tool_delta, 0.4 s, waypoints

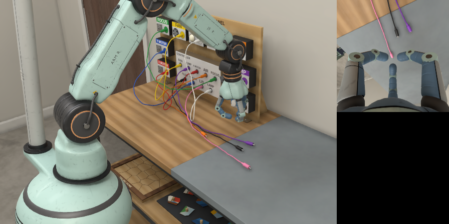R 189 679 1250, 7 100 1, 96 -7 -25, 22, tips 0 -19 133, 17 9 133, -16 9 133. Base. Camera 828, -3 45 89, 100 7 0

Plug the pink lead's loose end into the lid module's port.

R426545555507496528501t500500500i500500500m501499500
